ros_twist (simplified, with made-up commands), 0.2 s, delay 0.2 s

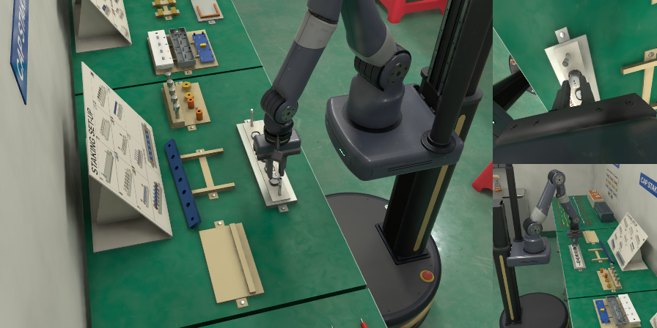R 366 101 858, 1 1 -100, 100 -1 1, 20. Base. Camera 698 1082 1925, -18 -68 -71, -97 25 0

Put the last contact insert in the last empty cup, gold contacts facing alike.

twist: {linear: {x: 0.000, y: 0.000, z: 0.000}, angular: {x: 0.00, y: 0.00, z: 0.00}}
gripper: {position: 0.000}
cmd_vel: {linear: {x: 0.000, y: 0.000}, angular: {z: 0.00}}
